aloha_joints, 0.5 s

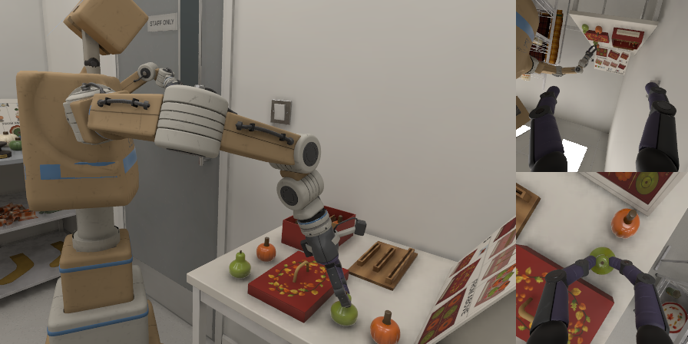R joints 106 68 -121 89 -57 -15 -128, 456 -564 57, 38 -24 -89, -54 -84 0, 16, tips 0 -16 146, 0 16 146. L joints 32 82 5 118 -55 50 8, 333 263 367, 23 -91 -35, 91 32 -26, 126, tips 0 75 146, 0 -74 147. Torso joints 498. Base. Camera 45 -1024 450, 40 88 -25, 91 -40 5
[0.563, 1.438, 0.085, 2.062, -0.956, 0.865, 0.133, 1.00, 0.000, 0.075, 0.146, 0.000, -0.074, 0.147, 1.858, 1.192, -2.115, 1.560, -0.987, -0.270, -2.242, 0.13, 0.000, -0.016, 0.146, 0.000, 0.016, 0.146, 0.498, 0.000, 0.000, 0.000]

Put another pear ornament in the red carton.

[0.561, 1.438, 0.087, 2.062, -0.957, 0.865, 0.132, 1.00, 0.000, 0.075, 0.146, 0.000, -0.074, 0.147, 1.932, 1.202, -2.084, 1.581, -1.090, -0.253, -2.234, 0.01, 0.000, -0.007, 0.143, 0.000, 0.004, 0.141, 0.498, 0.000, 0.000, 0.000]
